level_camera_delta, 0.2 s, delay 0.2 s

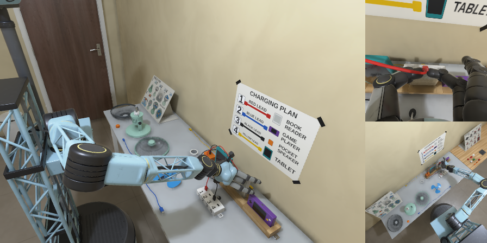R 306 779 793, 77 51 38, 46 -5 -88, 5, tips 0 -17 158, 30 94 176, 0 11 161, -30 95 176. Base. Camera 940, 1 52 86, 100 -2 0

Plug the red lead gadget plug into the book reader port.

R502507501500500501495t500518488i500500500m500472480r500499500 B500500500
